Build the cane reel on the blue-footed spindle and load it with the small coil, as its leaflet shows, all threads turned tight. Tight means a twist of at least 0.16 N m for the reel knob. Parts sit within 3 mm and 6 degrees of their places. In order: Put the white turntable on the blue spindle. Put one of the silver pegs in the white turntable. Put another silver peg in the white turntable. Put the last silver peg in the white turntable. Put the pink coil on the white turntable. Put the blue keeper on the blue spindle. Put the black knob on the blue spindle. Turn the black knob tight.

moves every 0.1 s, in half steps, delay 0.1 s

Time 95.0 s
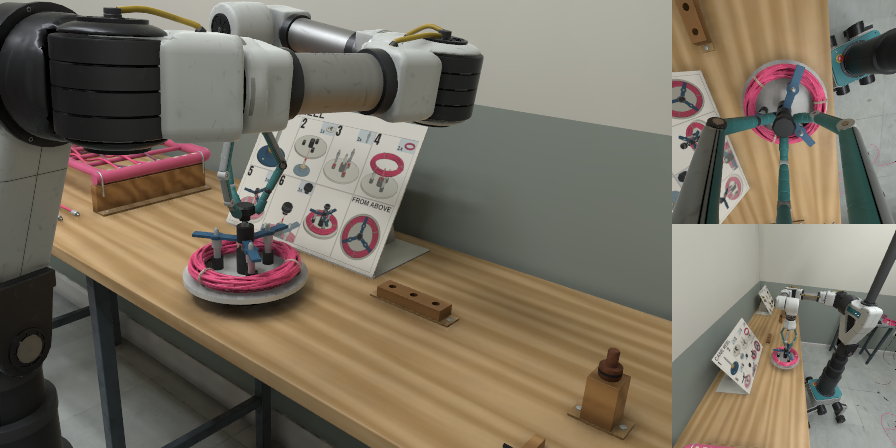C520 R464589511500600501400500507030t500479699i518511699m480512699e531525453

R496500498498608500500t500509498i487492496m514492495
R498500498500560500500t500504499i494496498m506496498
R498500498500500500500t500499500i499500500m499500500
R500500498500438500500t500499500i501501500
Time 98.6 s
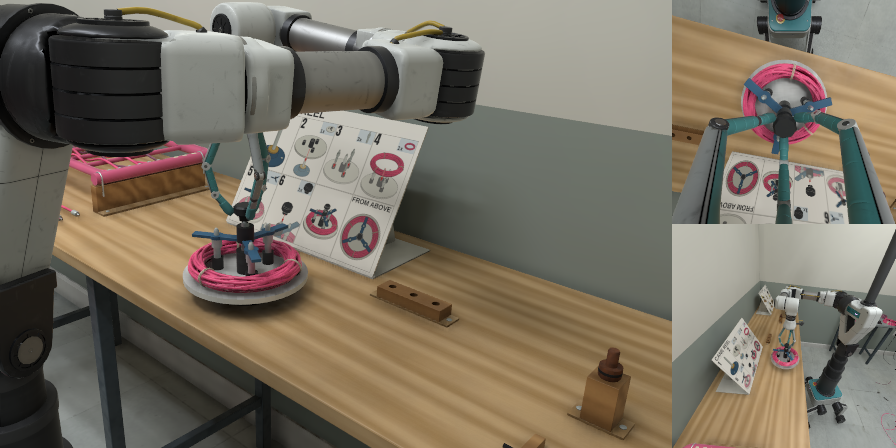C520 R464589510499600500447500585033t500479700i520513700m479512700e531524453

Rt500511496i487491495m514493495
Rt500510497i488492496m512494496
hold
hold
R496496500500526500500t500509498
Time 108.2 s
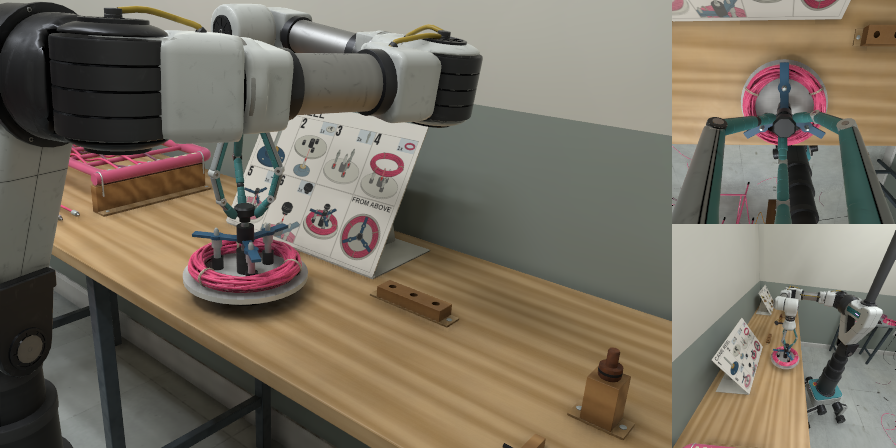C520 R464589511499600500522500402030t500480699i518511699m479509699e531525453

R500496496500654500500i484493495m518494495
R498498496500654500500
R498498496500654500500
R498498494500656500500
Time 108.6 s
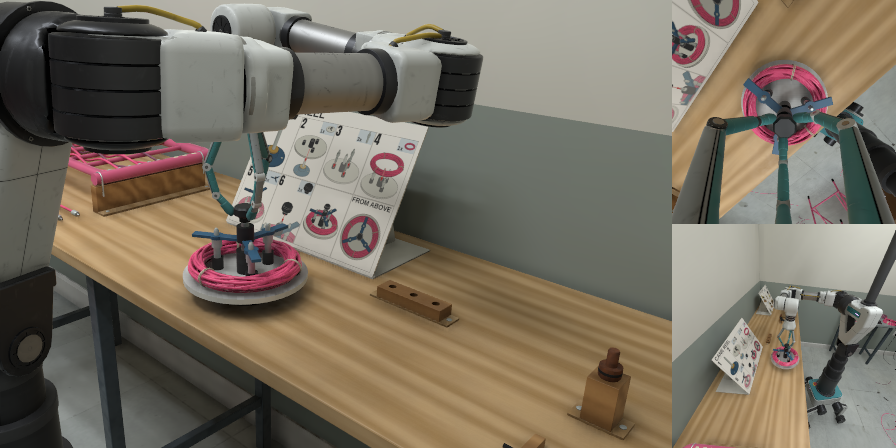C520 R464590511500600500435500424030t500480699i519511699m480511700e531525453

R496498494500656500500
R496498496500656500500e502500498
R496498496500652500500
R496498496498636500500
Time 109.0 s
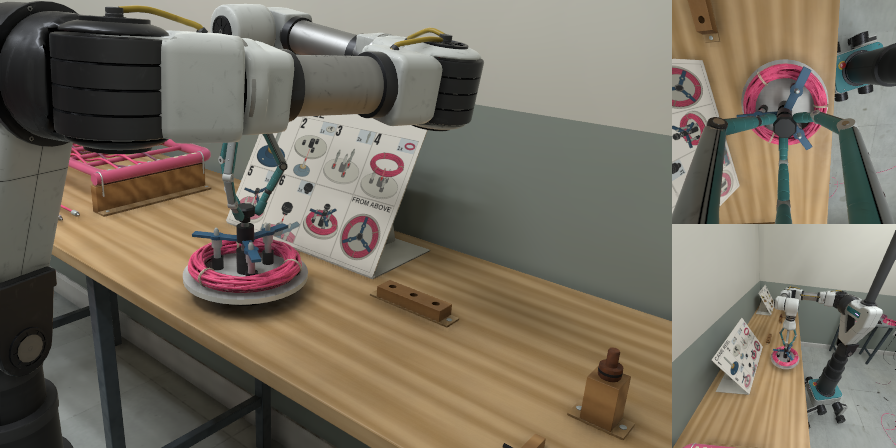C520 R464590511500600501401500487030t500480699i519511700m480511700e531526453

R496498498500608500500t500508498i487494496m513494496
R496496498500548500500t500502499i496498499m504498499
R496496498500486500500t500499500i501500500m499500500
R496498500500424500500t500499500i501501500m499500500
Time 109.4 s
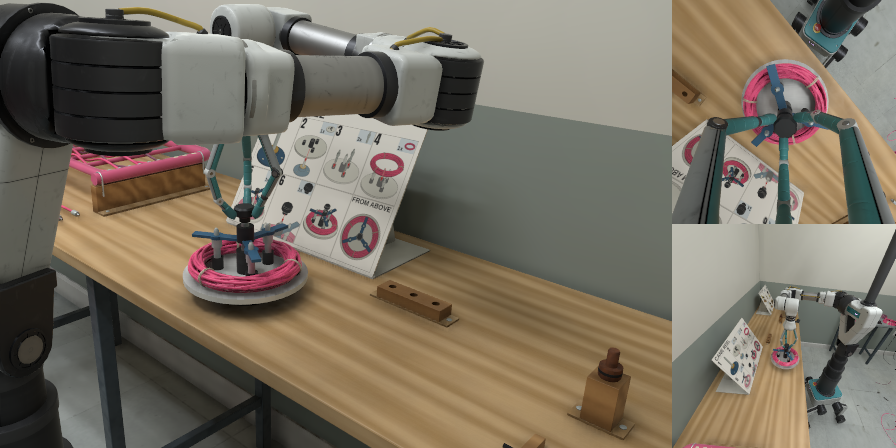C520 R464590510500600500412500547032t500480699i520512700m479511700e531526453

R498498500500382500500t500498500i501501500m499501500
R498498500500360500500t500498500i502501500m499502500
R498498500500350500500t500494500i505502500m496504500
R498498500500346498500t500494501i505502500
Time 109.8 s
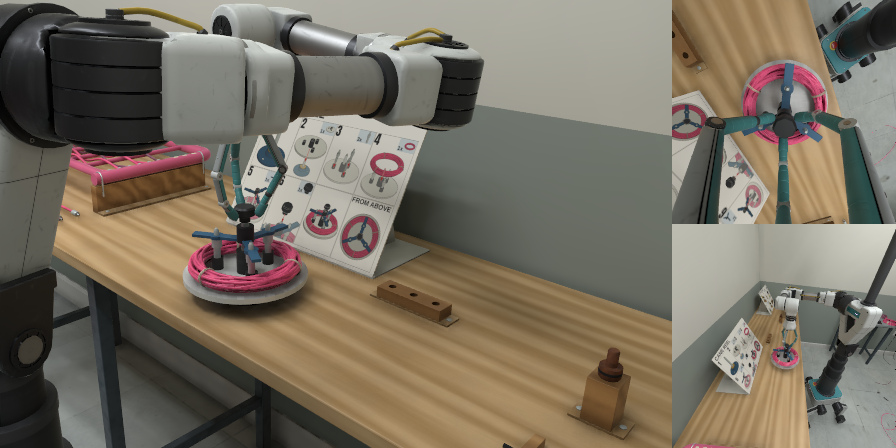C520 R464589510500600500400500490037t500477699i522513700m477512700e531526453

R498498502500344498500t500495501m498502500e500492500
R496498502500344498500
R496498502500346500500
R496498500500346500500t500499500
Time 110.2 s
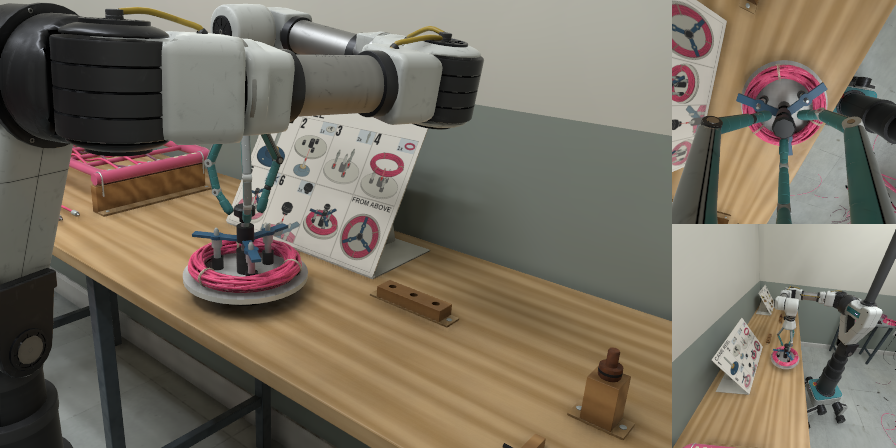C520 R464590511500600500432500427047t500471700i526515700m474515700e531525453

R496498500500346500500
R496498500500344500500
R496498500500344500500
R496498500500344500500
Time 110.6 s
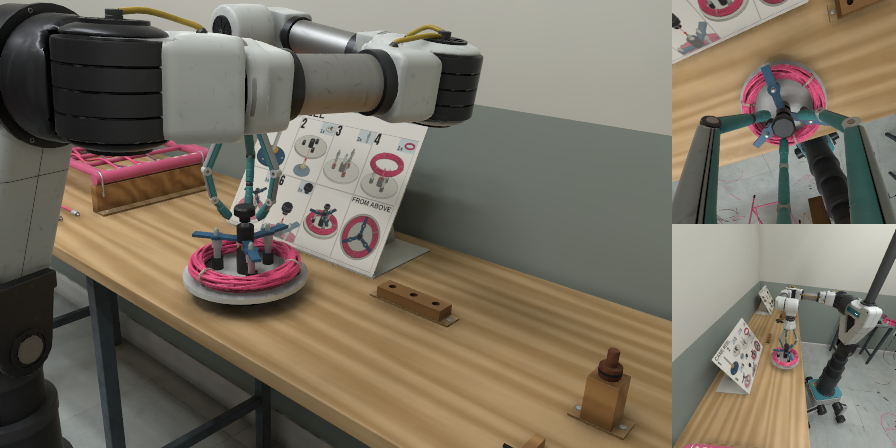C520 R464590511500600500518500402047t500470700i526515700m474515700e531525453

R496498498500344500500e502494496
R496498498500344500500
R496496498500344500500
R496498498500346500500
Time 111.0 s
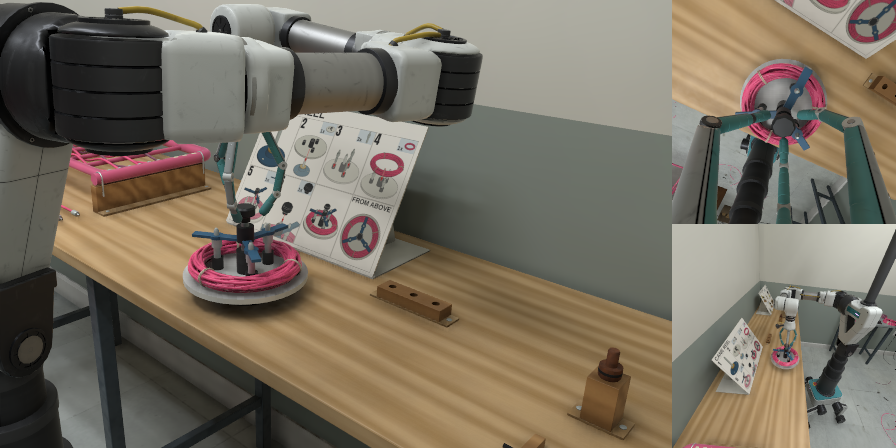C520 R464590511500600500585500447047t500470700i526515700m474515700e531524453

R496498498500346500500
R496498498500346500500
R496498498500344500500
R498498500500344500500
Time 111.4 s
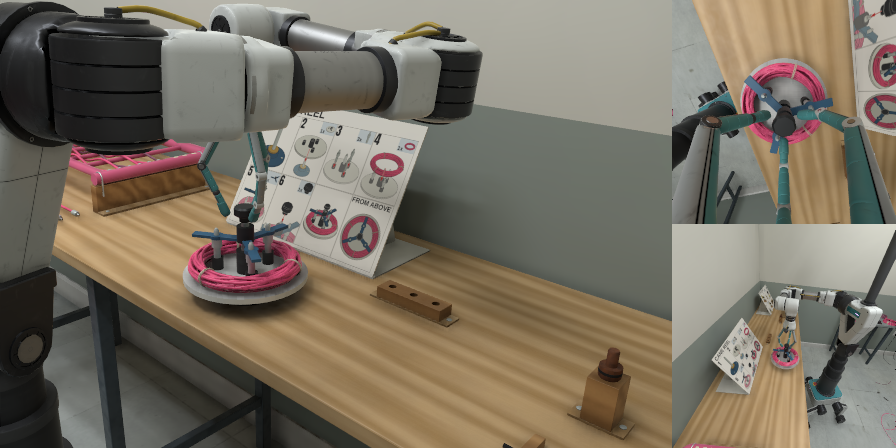C520 R464590511500600500599500517047t500470700i526515700m474515700e531524453

R498498500500344500500
R498498498500346500500e504494494
R498498498500346500500
R498498498500346500500
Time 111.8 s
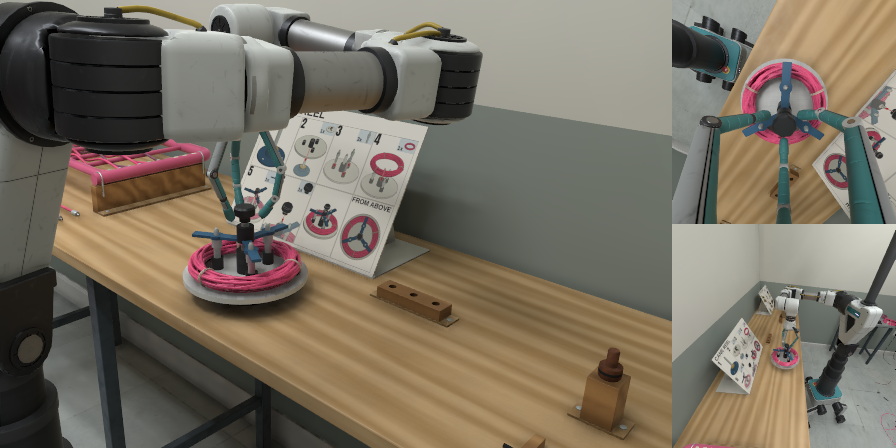C520 R464590511500600500545500589047t500470700i526515700m474515700e531524453

R498498498500348500500t500503500i497498500m503498500
R498498498500364500500t500506500i495497500m505497500
R498498498500388500500i495497500m505497500
R498498500500426500500t500506500i495497500m505497500
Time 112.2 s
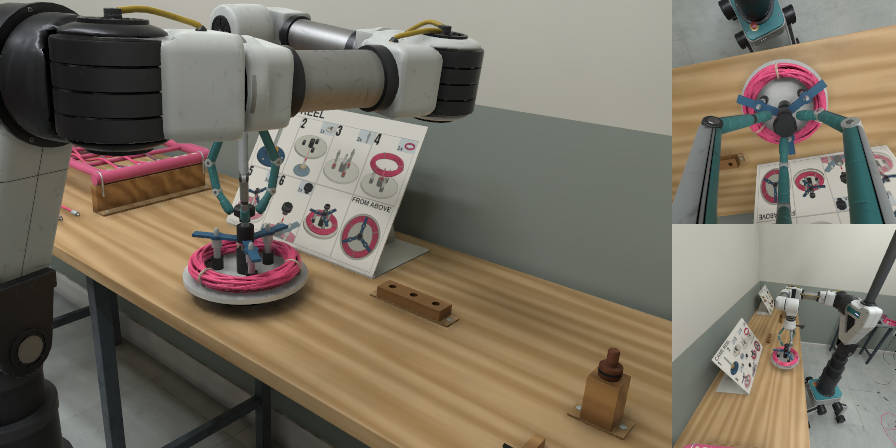C520 R464590510500600500477500597041t500473700i523513700m476513700e531524453

Rt500506500i495497500m505497500
Rt500506500i499499500m501500500
Rt500502499i496497498m505499498
Rt500507497i490493496m511495496
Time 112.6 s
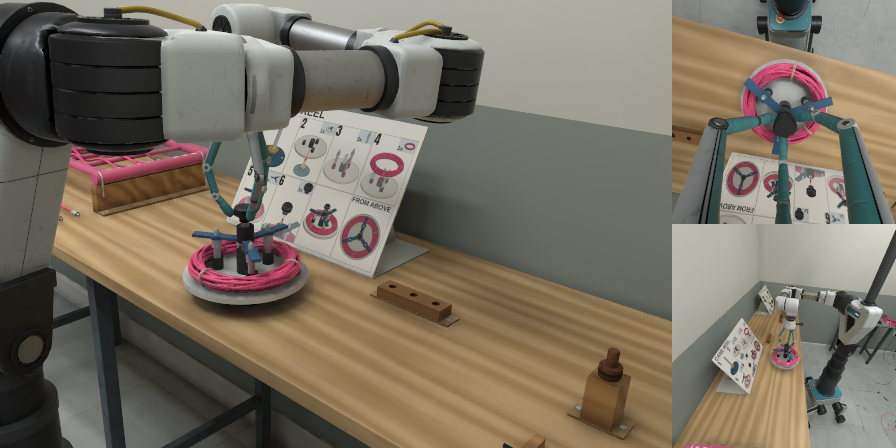C520 R464589510500600500447500585033t500479700i521513700m479511700e531524453

Rt500511496i484490494m517492494
Rt500513496i482489494m518491494
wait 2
R496496500500526498500i483490494
R496496500500554498500
R496496500500594500500
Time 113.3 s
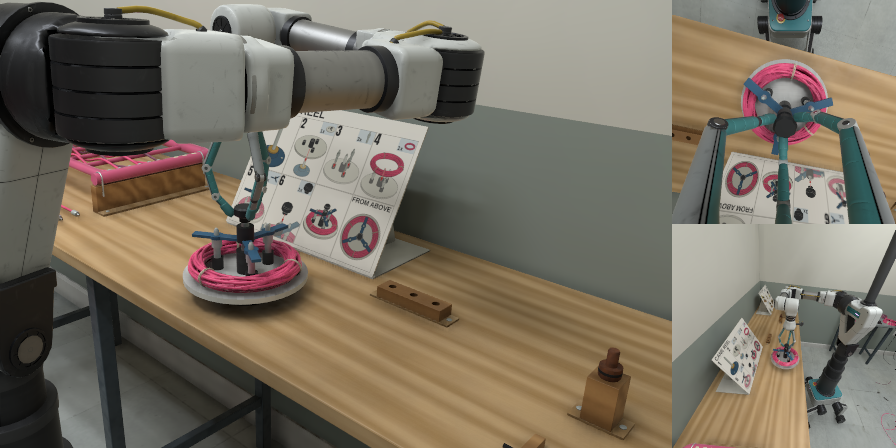C520 R464590510500600500449500586030t500480699i520511699m480510699e531524453

R496496500500622500500
R496496500500642500500e502498496
R496496500500650500500i482492494
R496496500500654500500
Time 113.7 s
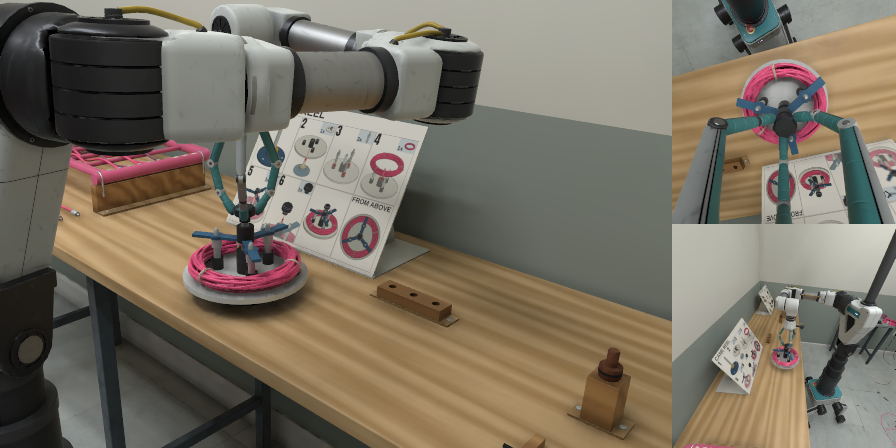C520 R464590510500600500502500600030t500480699i520511699m481510699e531524453

R498498500500656500500
R498498502500656500500
R498496502500656498500
R500496502500656498500
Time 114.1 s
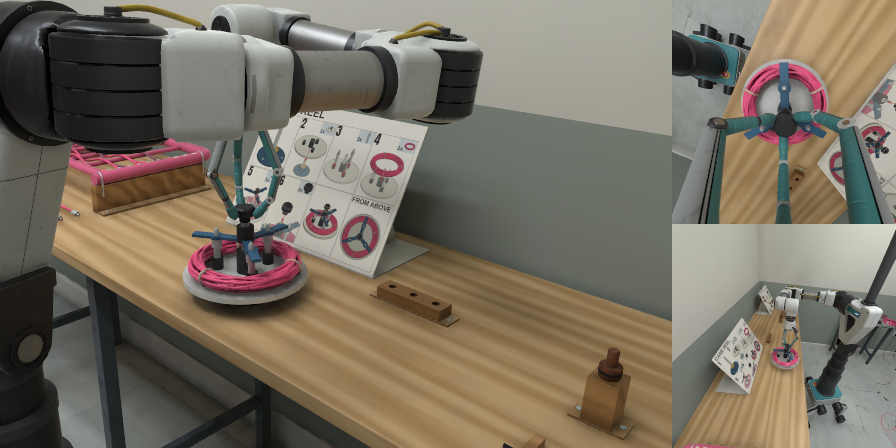C520 R464590511499600500581501558030t500480699i520511699m481510699e531524453

R500496500500656498500e504498496
R500496500500656500500
R500496500500656500500
R502496500500656500500
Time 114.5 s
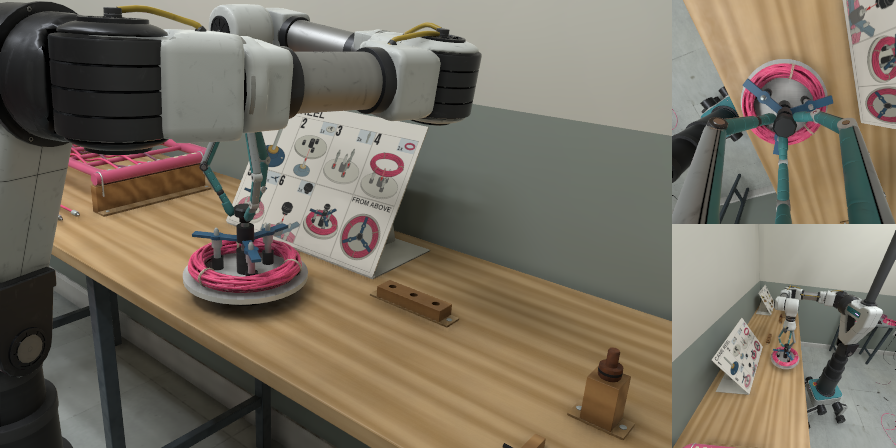C520 R464590511500600500599500489030t500480699i520511699m480510699e531524453

R502498498500656498500
R502498498500654498500i482493494
R500498498500654498500
R500496496500654500500e502498494
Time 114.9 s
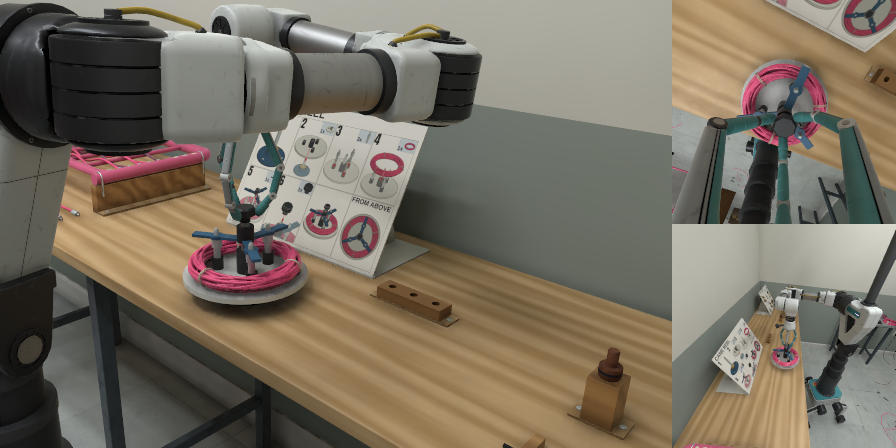C520 R464590511500600500551500414030t500480699i519511699m480510699e531525453

R500496496500656500500
R500496496500656500500
R500498496500656500500
R500498496500656500500m518493494
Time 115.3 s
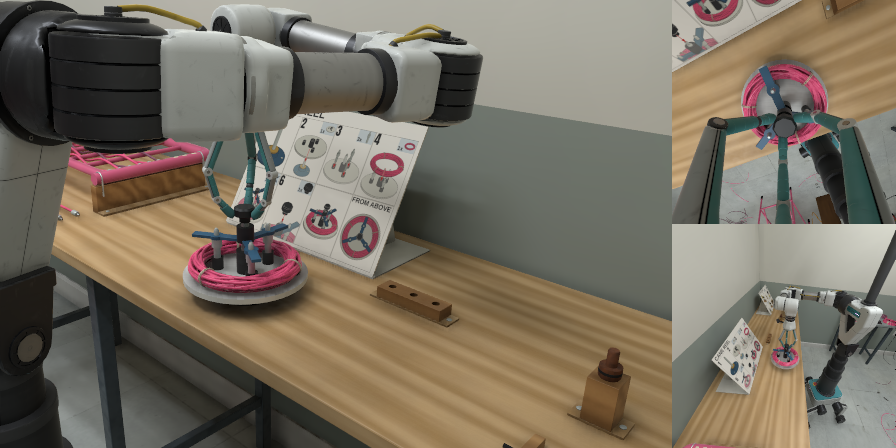C520 R464590511500600500481500402030t500480699i519511699m480510699e531525453

R498496496500656500500
R498496496498656500500
R496496496498656500500e502500498
R496496496498656500500
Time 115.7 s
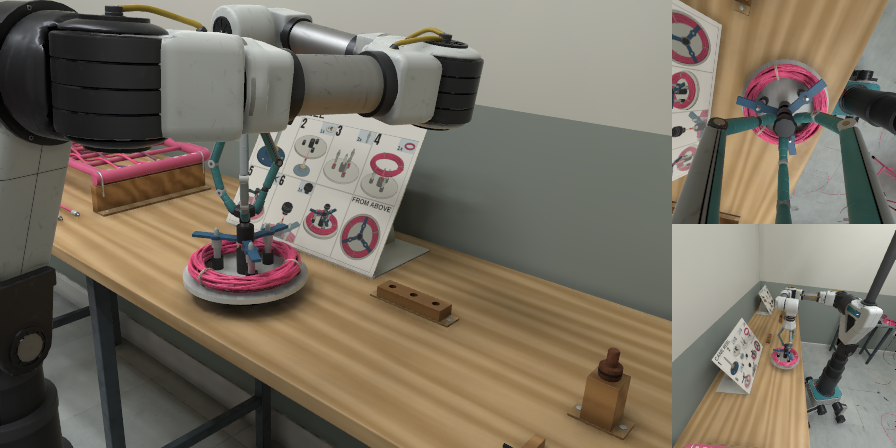C520 R464590511500600500414500448030t500480699i519512699m480510699e531526452

R496496496500652500500
R496496496500634500500
R496496498500608500500t500507498i489494497m512495497
R496496498500550500500t500502499i496498499m504498499
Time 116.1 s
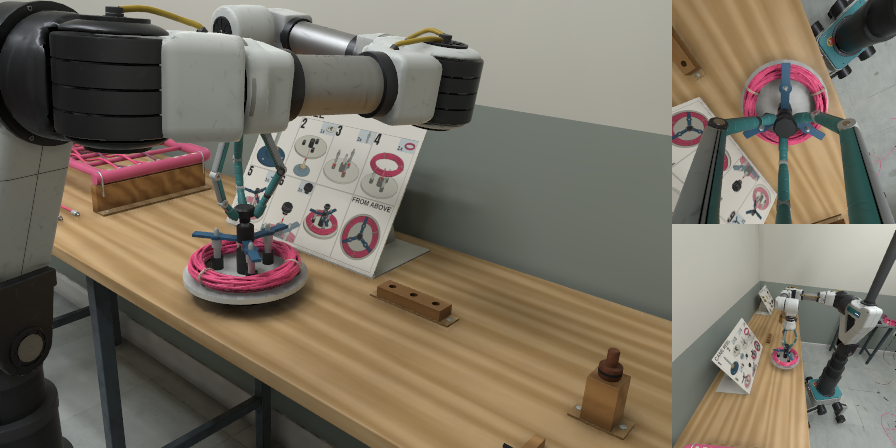C520 R464590511500600500406500534030t500481699i519512699m480511699e531526452

R496496500500490500500t500499500i501500500m499500500
R496498500500430500500t500499500i501501500m499500500
R498498500500390498500t500499500i501501500m499501500
R498498500500368498500t500498500i502501500m499502500
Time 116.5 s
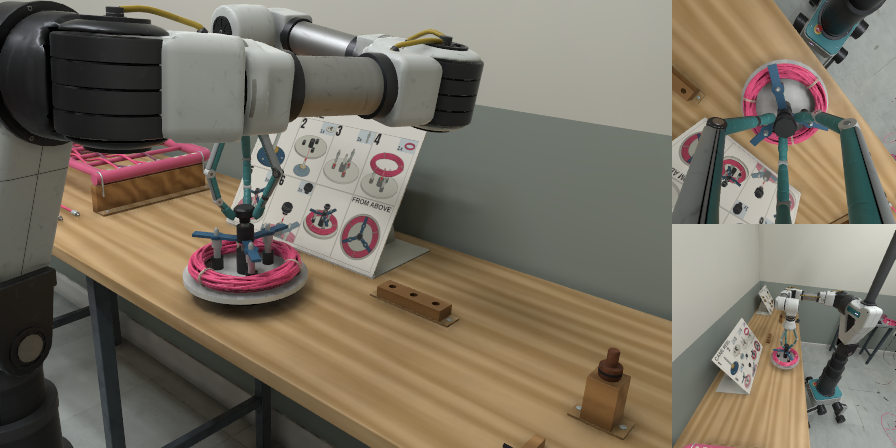C520 R464590511499600500405499530034t500479699i521513700m478511700e531526453

R498498500500358498500t500493500i505503500m496504500
R498498500500356500500t500493500
R498498500500354500500i503501500m498502500e502492498
R496498500500354500500
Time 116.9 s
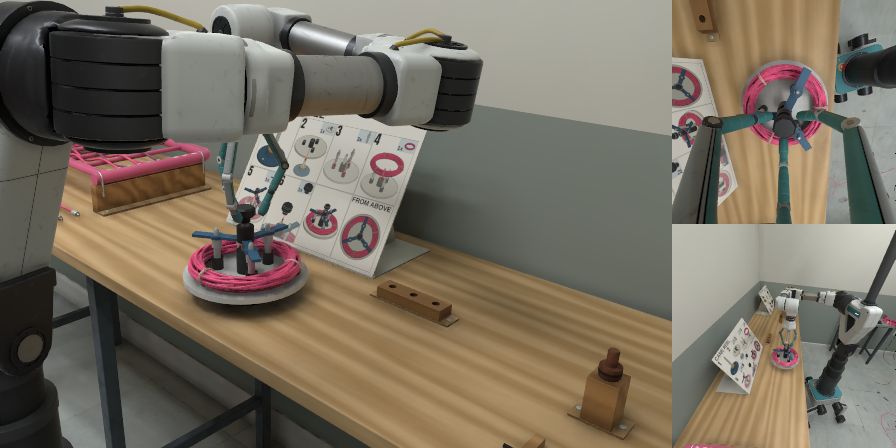C520 R464590511500600500410500457046t500471699i525515700m474514700e531526453

R496498500500354500500
R496498500500356500500
R496498500500356500500
R496498500500356500500
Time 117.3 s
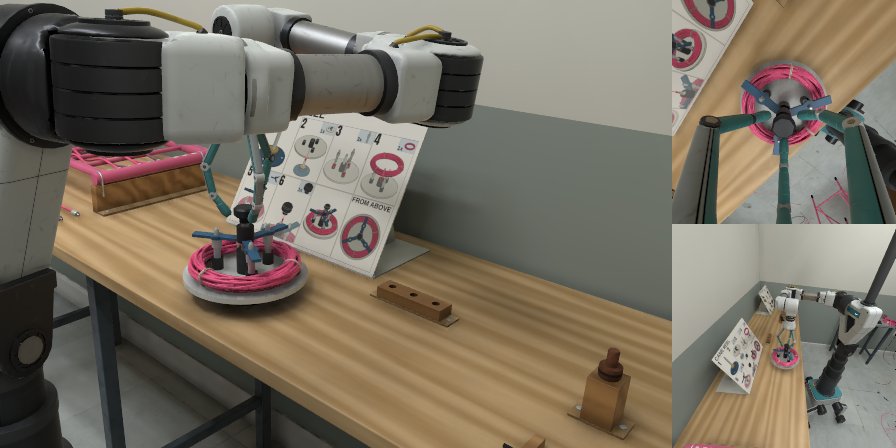C520 R464590511500600500457500410047t500471699i526515700m474515700e531525453

R496498500500354500500
R496498500500354500500
R496498500500354500500
R496498500500354500500e502494496
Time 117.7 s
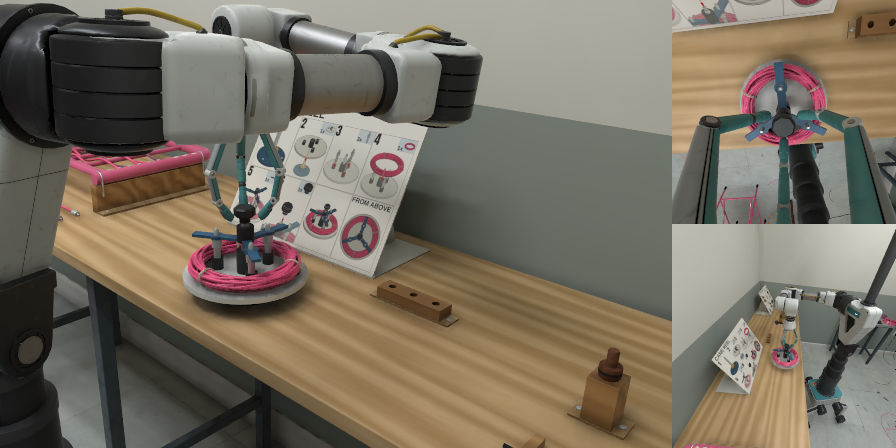C520 R464590511500600500541500409047t500471699i526515700m474515700e531525453

R496498500500354500500t500499501
R496498498502354500500
R496498498502354500500
R498498498500356500500
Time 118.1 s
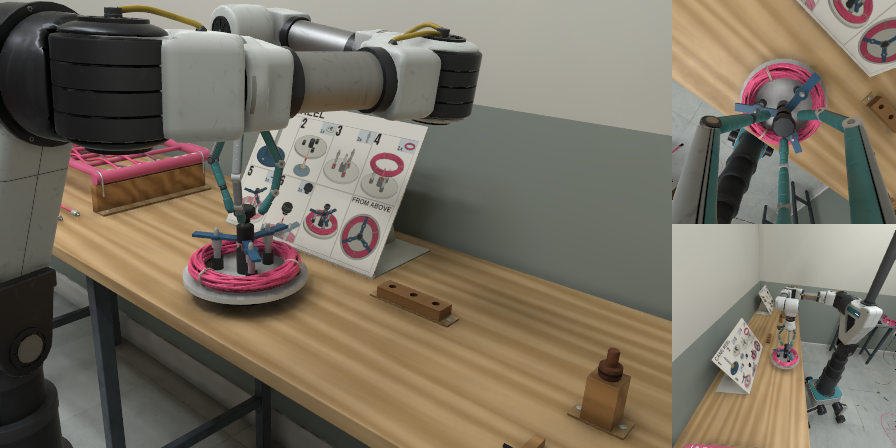C520 R464590511500600500590500455047t500470700i526515700m474515700e531524453

R498496498500356500500
R496496498500356500500
R496498498500354500500
R498498498500354500500
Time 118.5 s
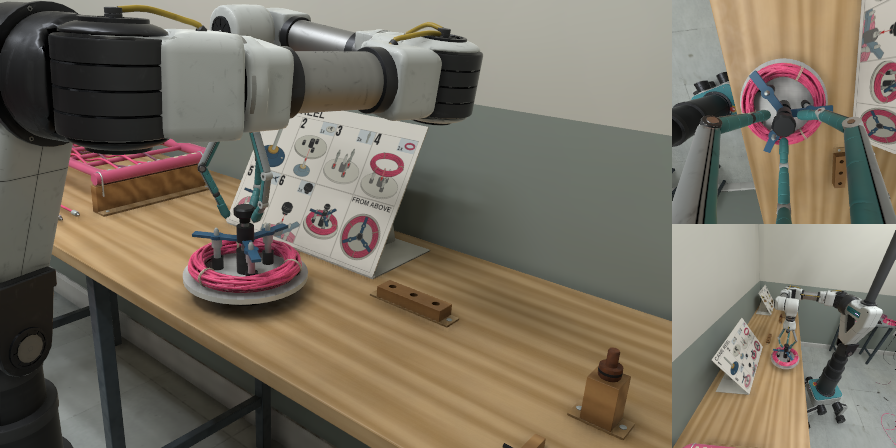C520 R464590511500600500592500540047t500470700i526515700m474515700e531524453

R498498498500358500500t500504500i497498500m503498500
R498498498500374500500t500506500i495497500m505497500e504494494
R498498498500396500500t500507500m505497500
R498498500500430498500t500506500i495497500m505497500
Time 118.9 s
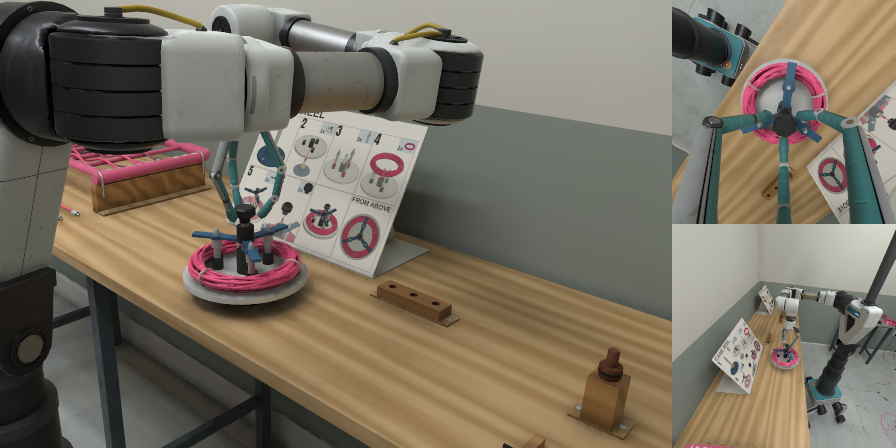C520 R464590510500600500542500591038t500475700i522513700m478513700e531524453

Rt500506500i495497500m505497500
Rt500502499i499499499m505497499
Rt500506498i494495498m507497498
Rt500510497i489492496m512495496
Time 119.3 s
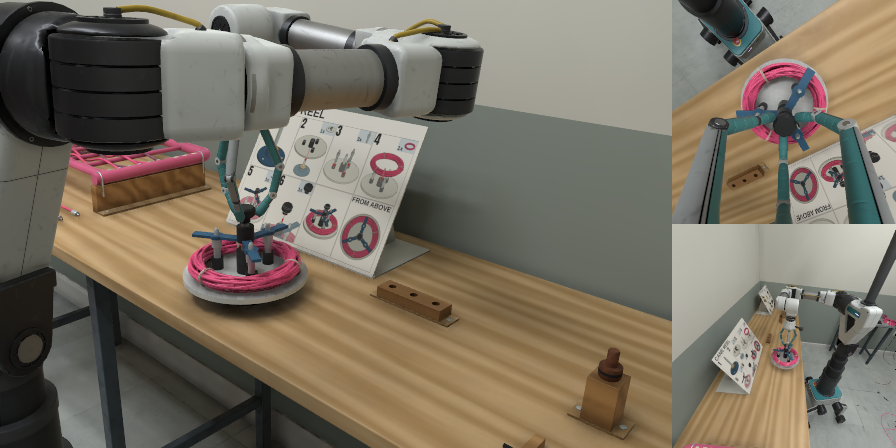C520 R464590511500600500520500598033t500478700i520513700m480510700e531523453

Rt500511497i488491496m512495496
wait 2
R496498500500524500500i488491496m513495496
R496498500500552500500i488490496
R496498500500590500500t500511497m513494496
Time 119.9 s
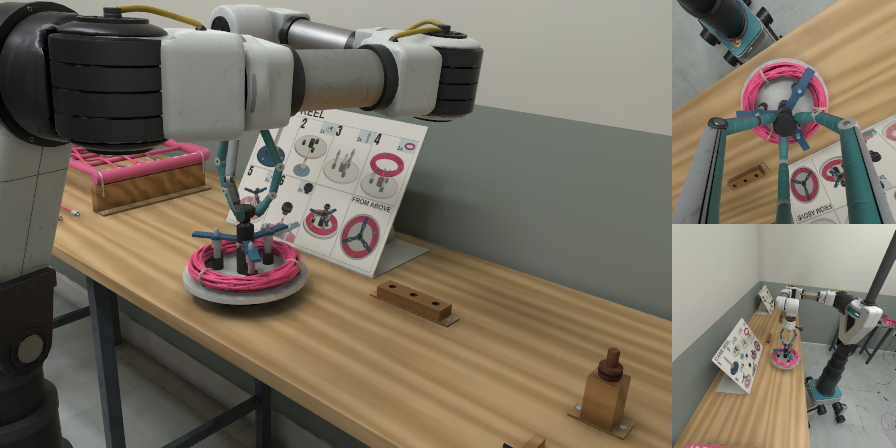C520 R464590510500600500529500596031t500479700i520512700m482511700e531523453

R496498500500618500500i487492496m512493496
R496498500500636500500
R496498502500644500500
R496498502502646500500
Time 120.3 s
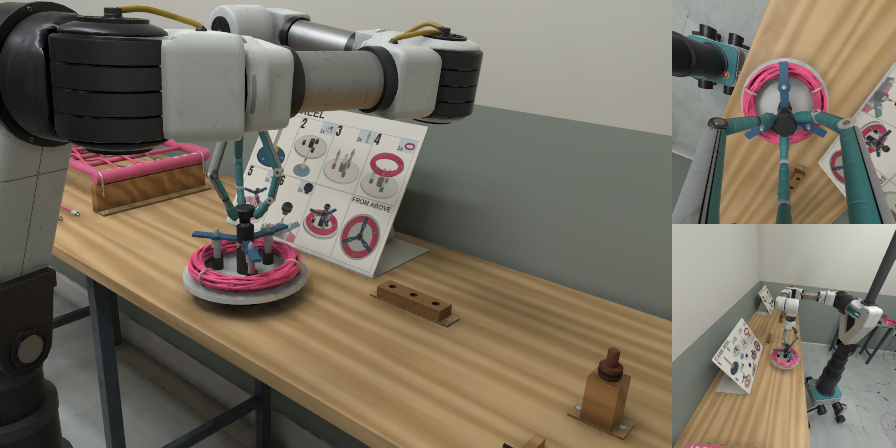C520 R464590510500600500581500558031t500479700i520512700m482511700e531524453

R498498502502648500500e502498496
R498498502500648500500t500512496i485491495m514492495
R500498502500648500500t500514495i483490494m515491494
R500498502500648500500t500515495i481489493m517490493
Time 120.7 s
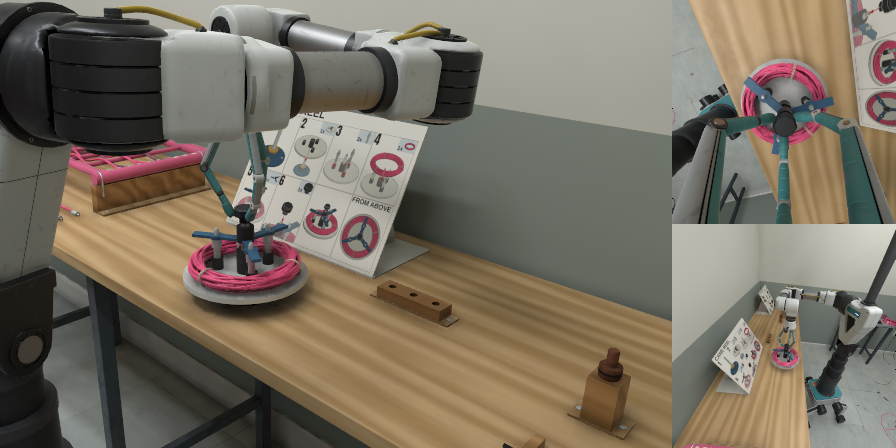C520 R464590511499600500599500483031t500479699i520512699m482510699e531524453

R500498502500648498500m517490494
R500496500500648498500i483489494
R500496500500648498500
R502498500500648500500
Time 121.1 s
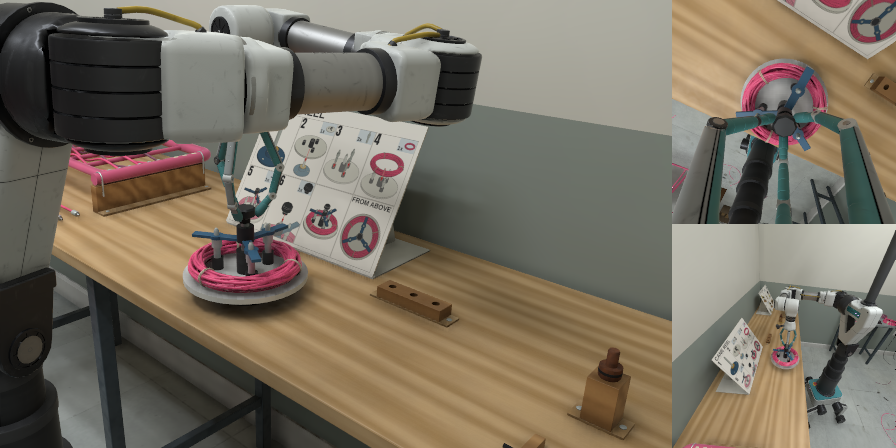C520 R464590511500600500566500424030t500479699i519512699m481510699e531525453

R502498498500648500500
R502498498500648500500e507498490
R502498498500646498500
R502496498500632498500
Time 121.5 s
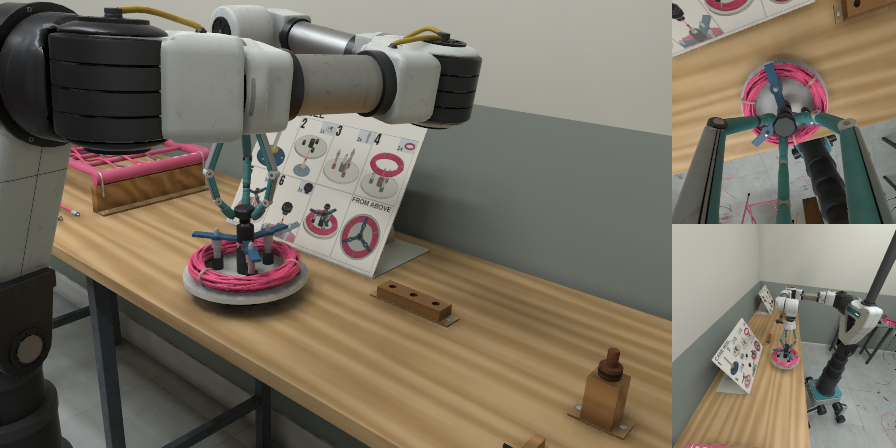C520 R464590511499600500483500401030t500479699i519512699m481510699e531525453

R502498496500616498500
R500498496500592500500
R500498496500574500500
R500496496500560500500
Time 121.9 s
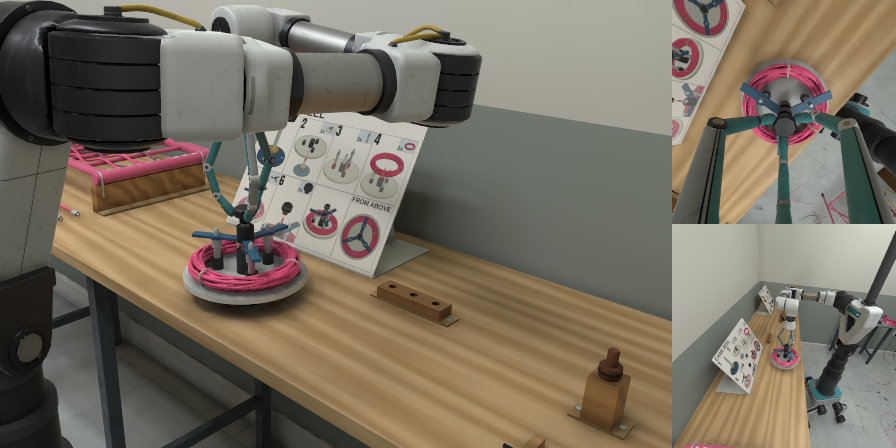C520 R464590511500600500437500422030t500480699i519512699m481510699e531525453

R500496496500554500500
R500498496500552500500
R500498496498552500500
R500498496498552500500
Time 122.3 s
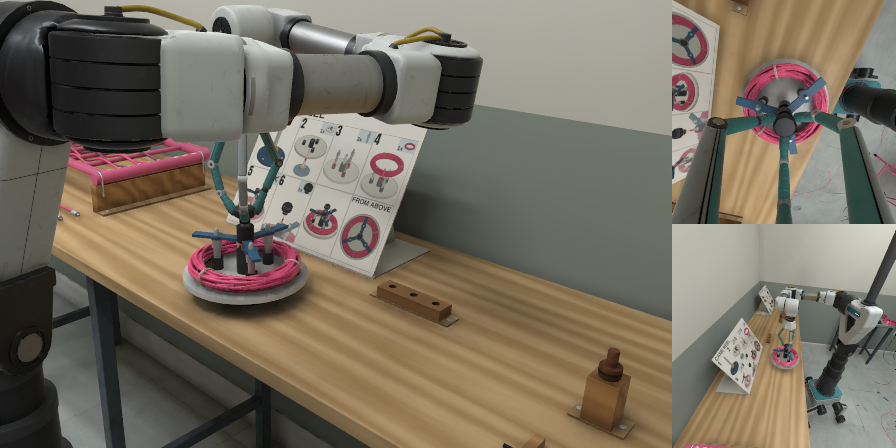C520 R464590511499600501417500445030t500480699i520511699m481511699e531526453

R500496496498552498500
R498496494500552498500
R498496494500550498500t500514496i480492493m516487493
R498498494500542500500m515485493
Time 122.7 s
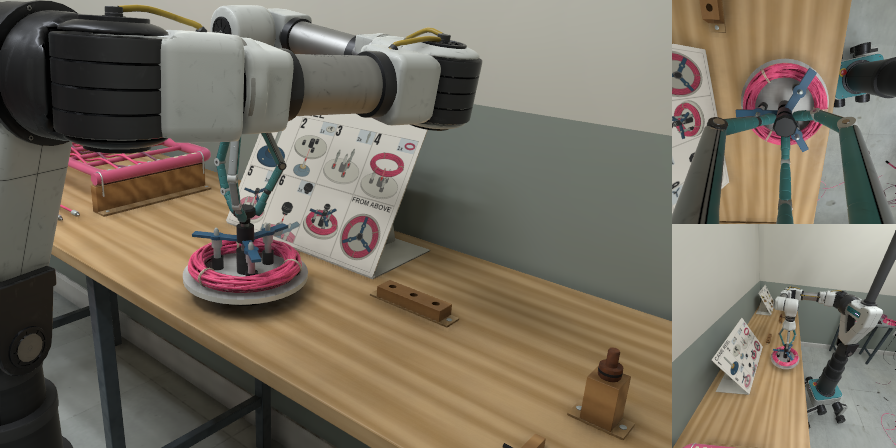C520 R464590511500600500404500473030t500480699i521509699m483513699e531526453

R498498494500532500500i479495493m515484493
R498496494500524500500
R498496496500520500500i478496494m514483493
R498496496498518500500
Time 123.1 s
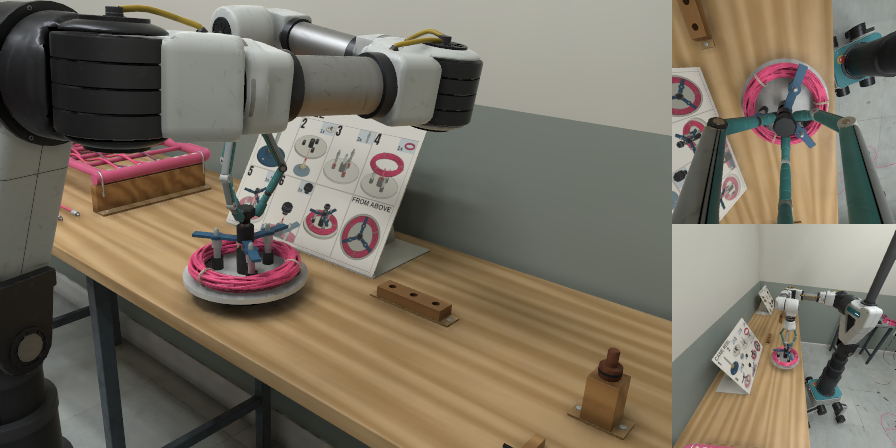C520 R464590511500600501401500487030t500480699i521509699m483513699e531526453

R498498498500498500500i478497494m514482493
hold
Ri477498493m513481493
hold
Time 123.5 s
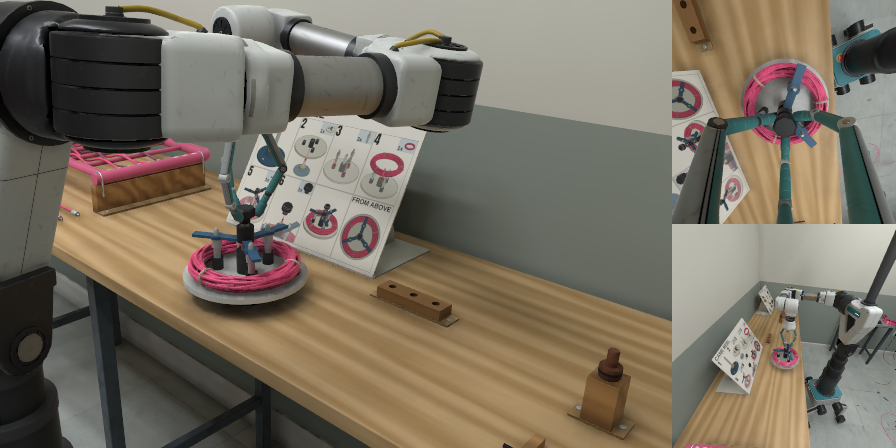C520 R464590511500600501401500487030t500480699i520509699m482513699e531527453

hold
R496496500t500509498i485497496m511488496
Rt500503499i495500499m503496499
R496494500t500499500i501500500m499500500
R496492498t500499500i501501500m499500500
R496484498t500498500i501501500m498501500
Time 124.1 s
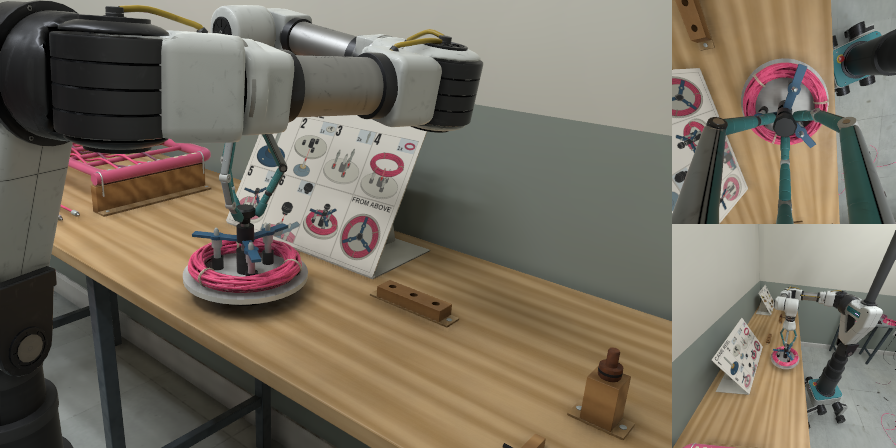C520 R464590511500600500401500486033t500478699i522510699m481513700e531526453

R496472498t500498500i501502500m498501500
R498448500t500493500i505504500m495503500
R498424500t500492500i505504500m494502500
R496398500
